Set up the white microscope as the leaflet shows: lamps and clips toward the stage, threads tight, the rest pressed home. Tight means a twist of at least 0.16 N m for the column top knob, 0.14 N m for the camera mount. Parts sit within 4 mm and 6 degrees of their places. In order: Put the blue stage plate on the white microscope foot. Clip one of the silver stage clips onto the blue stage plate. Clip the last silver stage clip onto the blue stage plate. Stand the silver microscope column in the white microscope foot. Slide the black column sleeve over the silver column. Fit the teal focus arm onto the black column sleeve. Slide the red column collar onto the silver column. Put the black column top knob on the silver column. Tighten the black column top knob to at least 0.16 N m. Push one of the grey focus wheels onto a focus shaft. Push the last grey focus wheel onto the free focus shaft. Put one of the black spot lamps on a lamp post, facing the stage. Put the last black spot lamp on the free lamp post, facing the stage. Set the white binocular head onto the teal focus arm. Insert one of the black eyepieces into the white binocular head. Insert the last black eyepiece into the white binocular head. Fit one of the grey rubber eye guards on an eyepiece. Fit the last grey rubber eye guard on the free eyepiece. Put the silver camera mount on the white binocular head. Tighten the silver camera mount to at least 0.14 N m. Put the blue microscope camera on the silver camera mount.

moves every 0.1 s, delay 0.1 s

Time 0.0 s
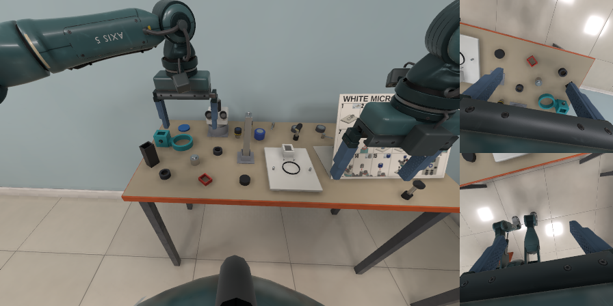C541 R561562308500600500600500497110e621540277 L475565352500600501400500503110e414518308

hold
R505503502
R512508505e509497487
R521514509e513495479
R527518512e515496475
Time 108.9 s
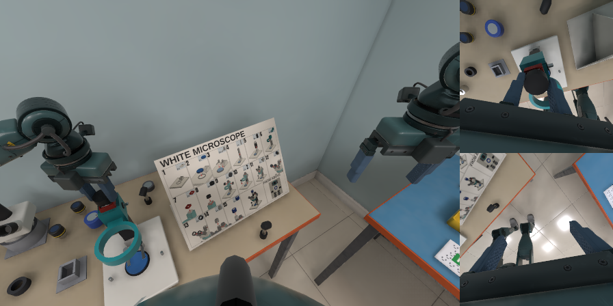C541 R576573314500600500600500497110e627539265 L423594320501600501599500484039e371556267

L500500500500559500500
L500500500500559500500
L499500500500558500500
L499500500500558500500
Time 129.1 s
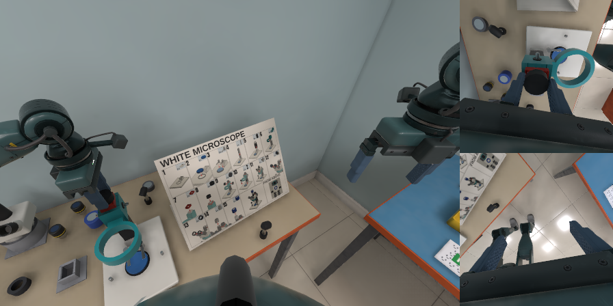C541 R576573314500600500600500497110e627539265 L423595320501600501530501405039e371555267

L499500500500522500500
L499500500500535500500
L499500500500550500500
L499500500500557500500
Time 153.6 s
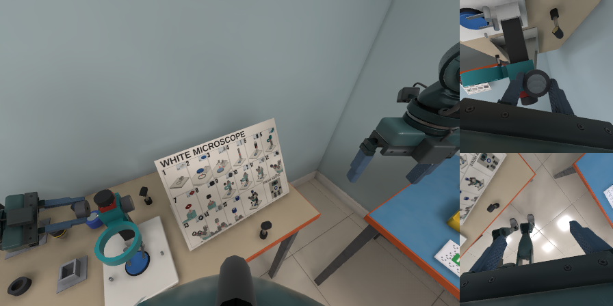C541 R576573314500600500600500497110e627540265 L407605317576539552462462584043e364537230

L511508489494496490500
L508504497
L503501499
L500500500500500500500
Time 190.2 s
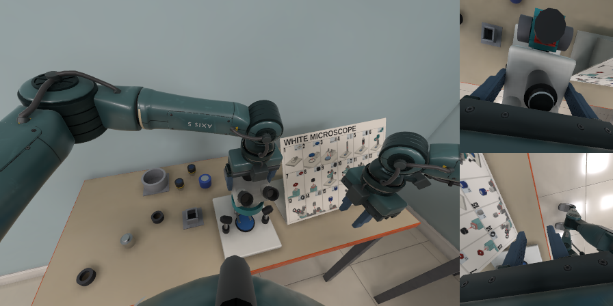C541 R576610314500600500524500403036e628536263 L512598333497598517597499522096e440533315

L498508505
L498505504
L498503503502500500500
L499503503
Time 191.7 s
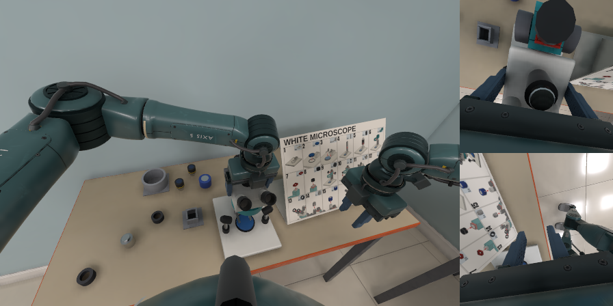C541 R576610314500600500524500403036e628536264 L512604334496598519597499523096e440536316

L499500501501500500500
hold
L501498499
L501490498
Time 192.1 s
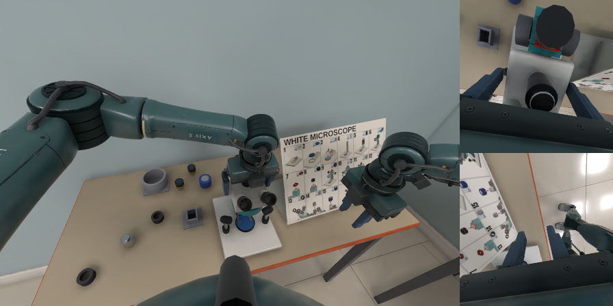C541 R576610314500600500524500403036e628536263 L511604334496598520597499523109e440536316

L501479495
L502468489
L504461484501501500500
L506455477503502500500
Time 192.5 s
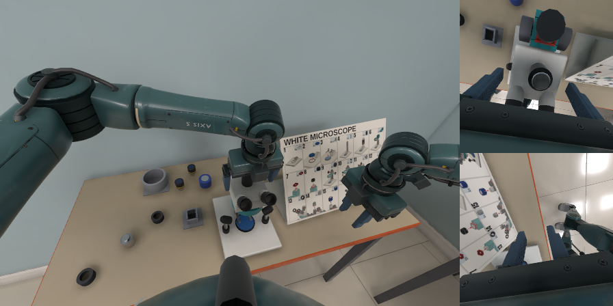C541 R576610314500600500524500403036e628536263 L512594331496598520597499523109e439531315

L505452472504503501486
L494452475504504501500
L479457485505504500475
L462473503505504500500
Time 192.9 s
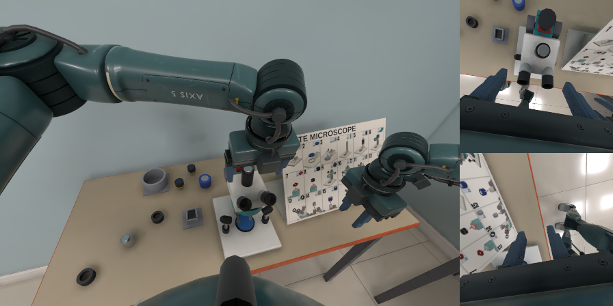C541 R576610314500600500524500403036e628536264 L512576322497597526598498519097e439520313

L450489517504503501484
L445501525503503501500
L446508528504503501490e447508485
L451519528504503501500e454514485
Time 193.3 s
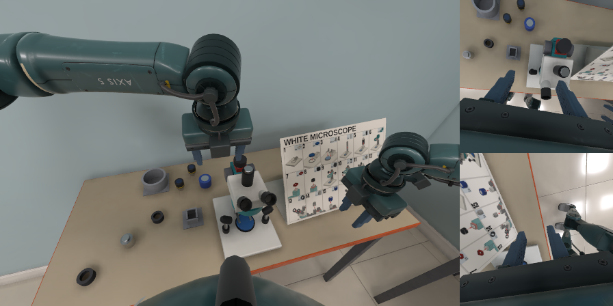C541 R576610314500600500524500403036e628536263 L490570328498594533599497513068e419517309

L456527528504503501493e459518485
L462537527504503501500
L469543526504503501500
L473547525504503501500
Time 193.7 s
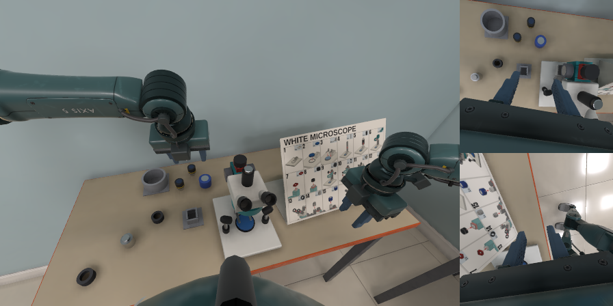C541 R576610314500600500524500403036e628536263 L473582340499592539600498508057e401525303

L475548525505503501500
L476550525505503501500
L476550524504503501500e491521495
L476549524504503501500e494520495
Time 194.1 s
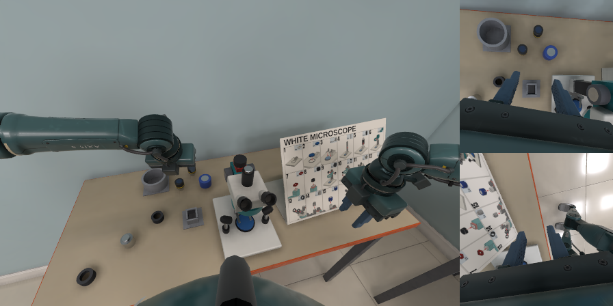C541 R576610314500600500524500403036e628536263 L462603351500590544600499503057e394536300

L477548524505503501500e496522496
L478547523504502501500e498522497
L480543521504502500500e500520498
L488533518503502500500
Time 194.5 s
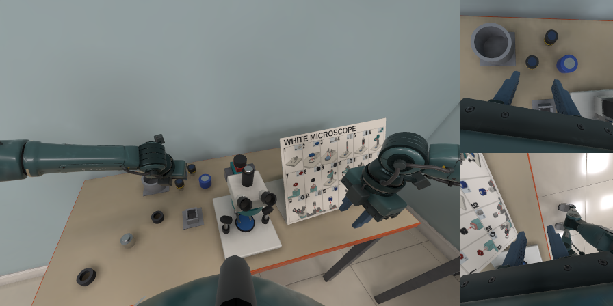C541 R576610314500600500524500403036e628536263 L452624361500587549600500499057e393545298

L495524513
L499512508
L499504503
hold
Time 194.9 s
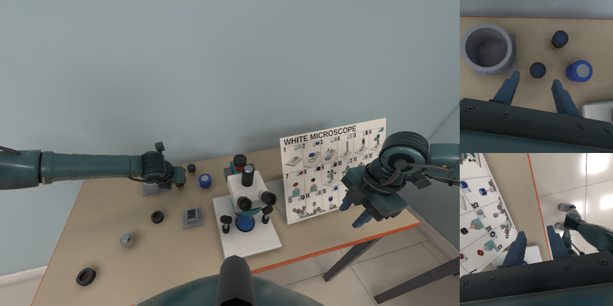C541 R576610314500600500524500403036e628536263 L450632366501586551600500498057e395551299

hold
L502509504500500500503
L503518508499500500495
L503523511
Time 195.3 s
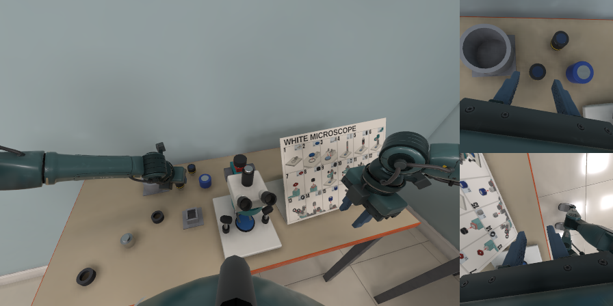C541 R576610314500600500524500403036e628536264 L450635367501586551600500498059e395551300

L501522512500500500493
L500520511
L501516510
L500509506e508503504
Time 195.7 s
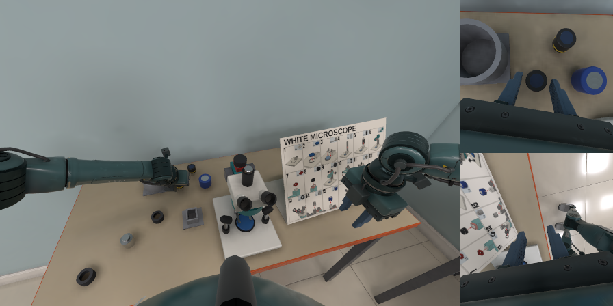C541 R576610314500600500524500403036e628536263 L451644372501587550600500498048e401557302

L500503502
hold
L500500499500500500460
L500500500500500500460
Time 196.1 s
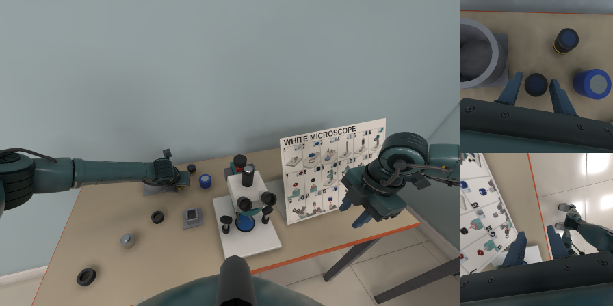C541 R576610314500600500524500403036e628536263 L451646373501586550600500498047e403558303

L500500500500500500460
L501500500500500500466
hold
L500500500
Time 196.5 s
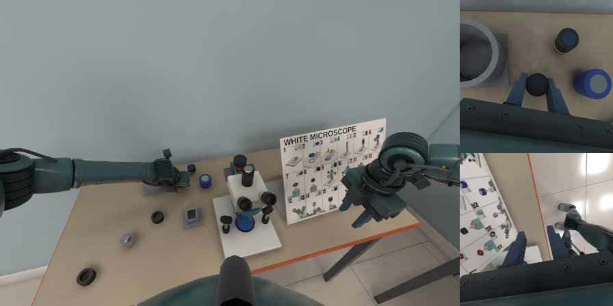C541 R576610314500600500524500403036e628536263 L451646373501586550600500498033e403558303

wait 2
L500489500
L502478498500502501500
L510468490500510504500
L519465479500518508500
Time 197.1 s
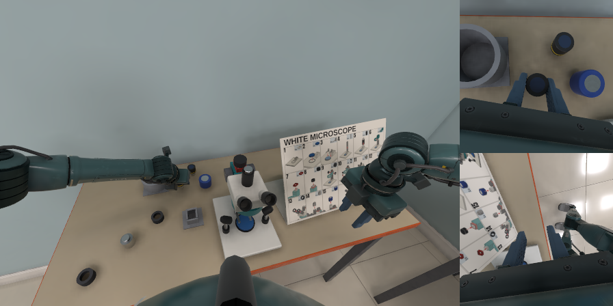C541 R576610314500600500524500403036e628536263 L451641373501586550600500497033e401556302

L527463471501525511500e494472501
L531463467501529513500e497471502
L532463465501531513500e501472503
Re500501500 L532463464501531513500e504470504
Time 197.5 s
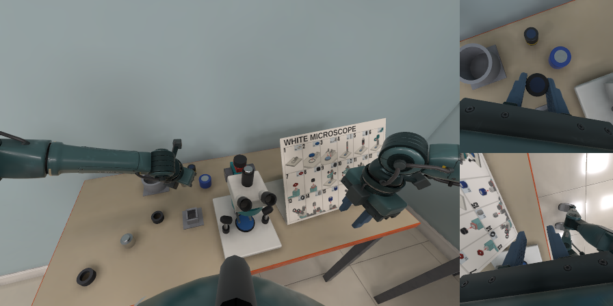C541 R576610314500600500524500403036e628536263 L461626361505586551592515464033e399545303

L533462464502531513500e509469505
L533463464502531514500
L533463464502531514500
L533462464503531513500
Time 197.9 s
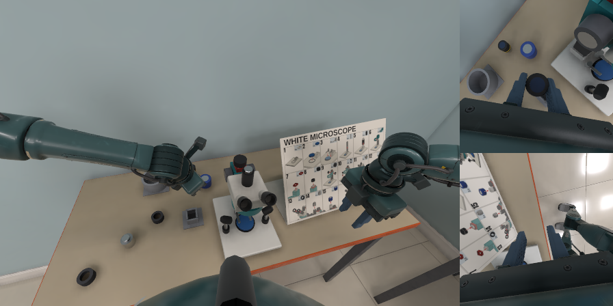C541 R576610314500600500524500403036e628537263 L473612348511586550568531433033e401532304

L533462464504531513500e522465504
L534462465504531513500e526463503
L533463465505530513500e527463501
L533464464505530513500
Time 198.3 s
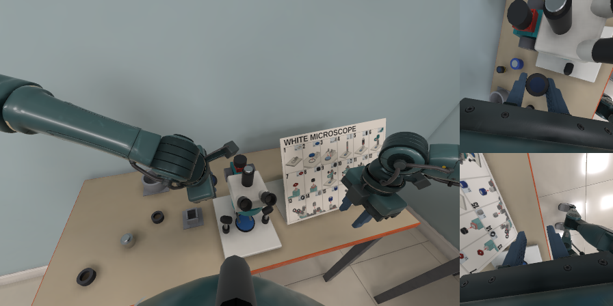C541 R576610314500600500524500403036e628537263 L489594331517586549518546413033e410518306

L533468463505531513500
L533476464505530512500
L532494466505528511500
L529510469505525510500e541493504
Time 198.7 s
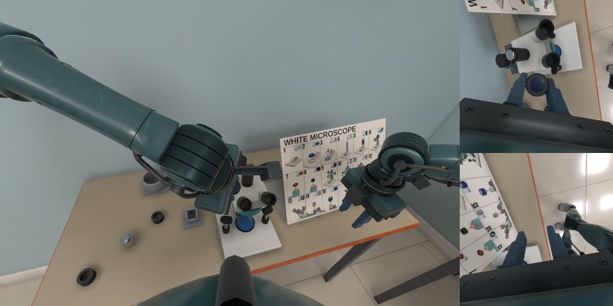C541 R576610314500600500524500403036e628537263 L502581315522585547470552420033e423504305

L520517481504518507500
L511516493503511504500
L504509499501505501500
L501503500
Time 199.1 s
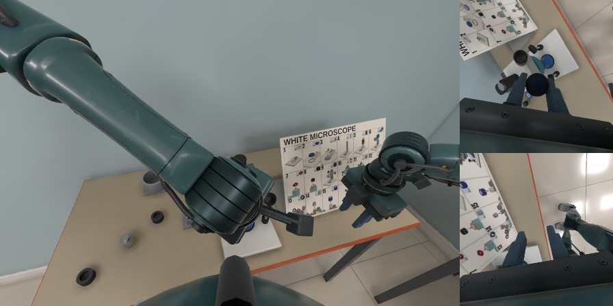C541 R576610314500600500524500403036e628537263 L511586306525585546444551435033e436504307

hold
L500500500500500500500
hold
L499502502
L498504503
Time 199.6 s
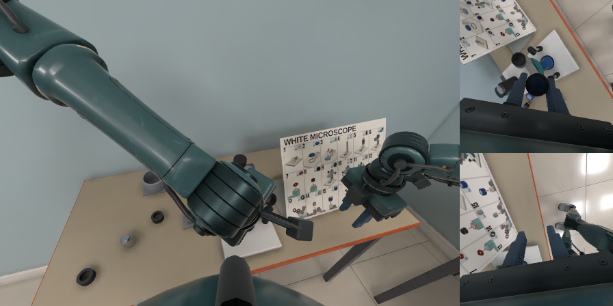C541 R576610314500600500524500403036e628537263 L511587306526585546443551436033e436504307

L498504504499500500500
L499504504
L499504503
L499504503
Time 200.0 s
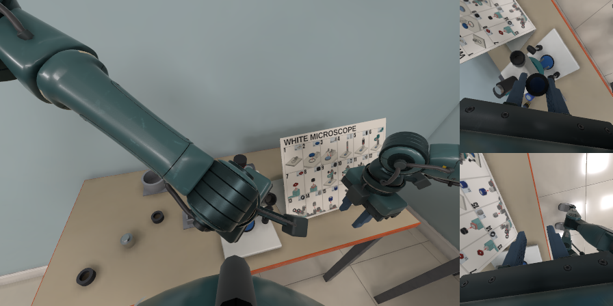C541 R576610314500600500524500403036e628537263 L511589308526586545443551436033e435506308

L499504504
L499504504
L499504504
L499504504
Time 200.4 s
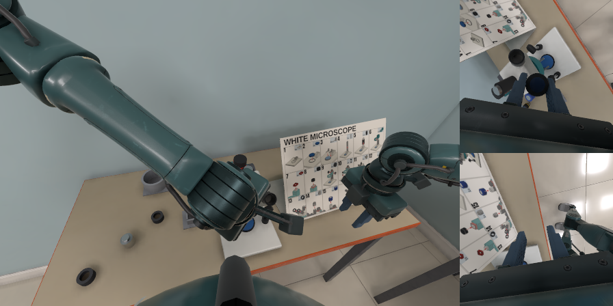C541 R576610314500600500524500403036e628537263 L510590309526586545443551436033e435507309

L499504504
L499504504
L499504504
L499504504
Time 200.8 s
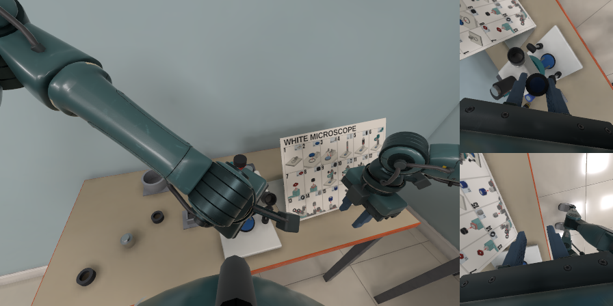C541 R576610314500600500524500403036e628537263 L510592311526586545443551436033e434508309

L499503504
L499504504
L499503503
hold
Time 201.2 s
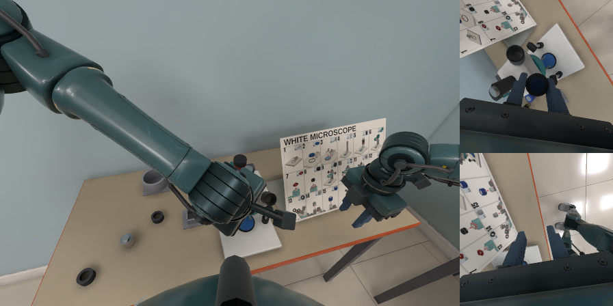C541 R576610314500600500524500403036e628537263 L510594313526586545443551436033e434510310

L499501502
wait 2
L500501501
L500500501500499500514
hold
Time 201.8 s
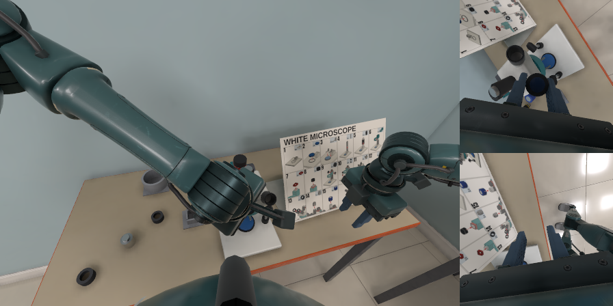C541 R576610314500600500524500403036e628537263 L510594313526586544443551436033e433510310

L500500500
hold
L499498498
L497491495
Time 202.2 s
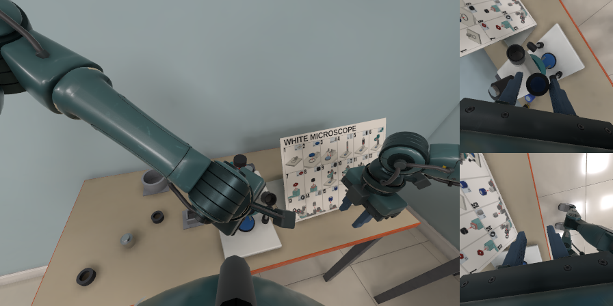C541 R576610314500600500524500403036e628537263 L510594313526586545443551435047e433510310

L494482492
L486478493499497498505e482482489
L477481500497493496500e469487488
L469496515495488493500
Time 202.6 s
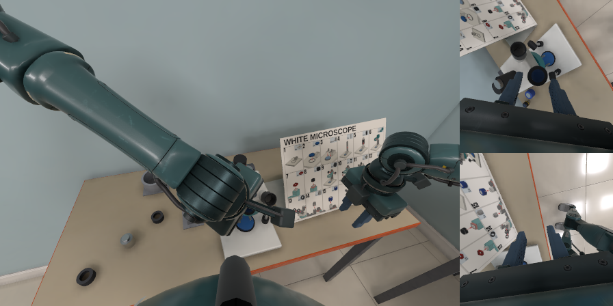C541 R576610314500600500524500403036e628537263 L506587310526586545445551434051e429505307

L464512531493483490500
L462522539492481489500
L463524541492480489503
L466525541492480489500e463526488
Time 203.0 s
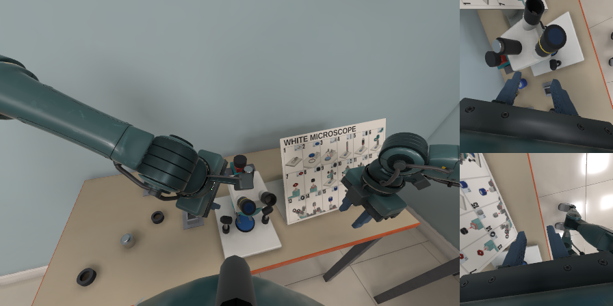C541 R576610314500600500524500403036e628537263 L492590321528586542468550419052e409512303

L468526542492480489500e474525490
L470527543492480490500e481523493
L472528544491481490500e489521497
L474528545491481489500
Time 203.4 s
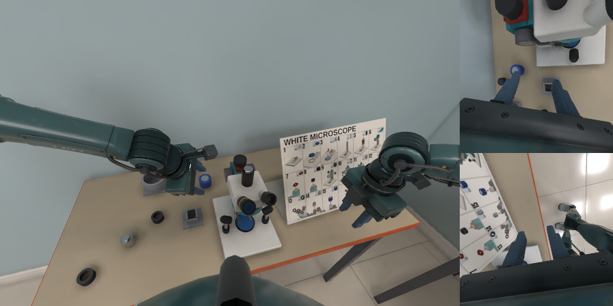C541 R576610314500600500524500403036e628537263 L479601339529587540502541409055e396523299

L475528545492480490504
L475529545492480490500
L476528545492481490500
L476528545492481490497
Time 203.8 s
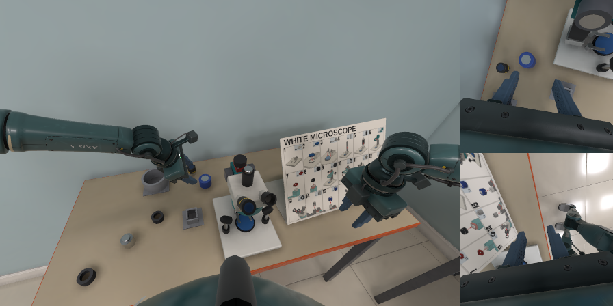C541 R576610314500600500524500403036e628537263 L468613359532587537534526409059e395533300

L476528545492481490500
L478526542492481490500
L481524538493483491500
L490521528495489494500
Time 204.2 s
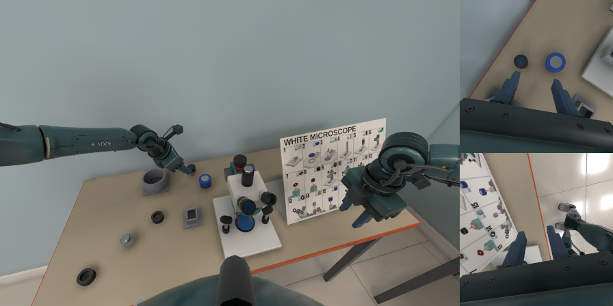C541 R576610314500600500524500403036e628537263 L457625378535587535561508421056e399545303

L499519518498495497500
L504511508500498499500
hold
L501499501500500500500
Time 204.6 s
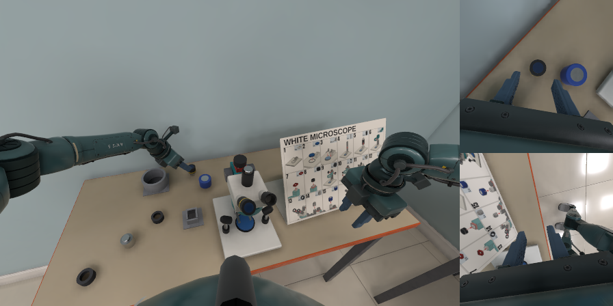C541 R576610314500600500524500403036e628537263 L455633387536587535569500428056e406554306

hold
hold
hold
hold
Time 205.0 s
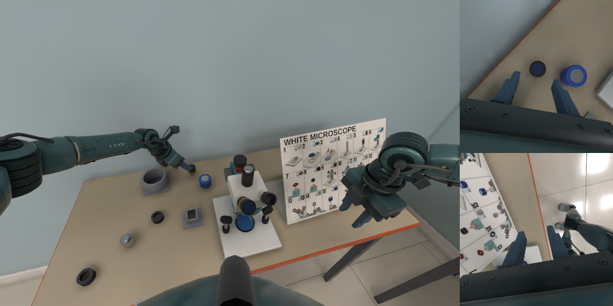C541 R576610314500600500524500403036e628537263 L455633387536587535569500428056e407554306

L504508502
L509516506500500500495
L511522508
L510521509500500500494
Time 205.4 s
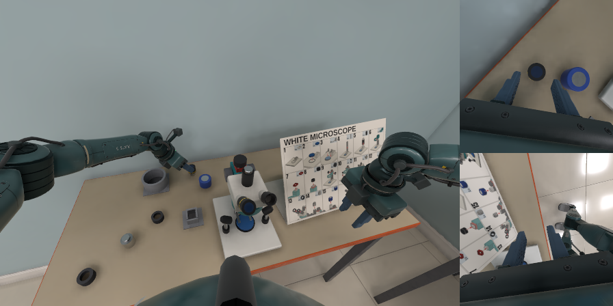C541 R576610314500600500524500403036e628537263 L458637389536587534569500428051e410557307

L508520508
L507517507
L504510503
L502503501
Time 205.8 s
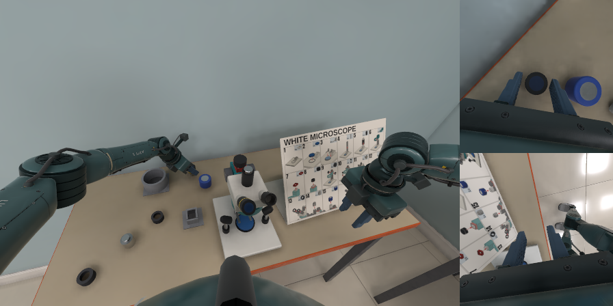C541 R576610314500600500524500403036e628537263 L461645392536587534569500428048e420564308

hold
L500500500501500500460
L500500500500500500460
L499500500500500500460
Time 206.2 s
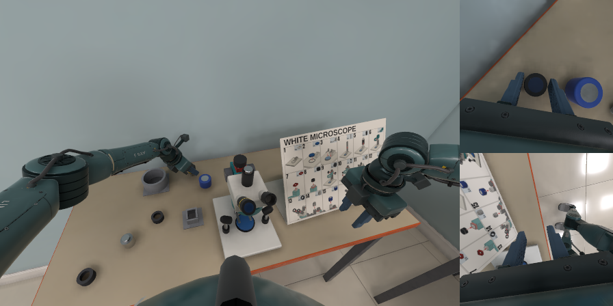C541 R576610314500600500524500403036e628537263 L461646392536586535569500428039e421565308

L500500500500500500466
L500500500
hold
hold
L500488500
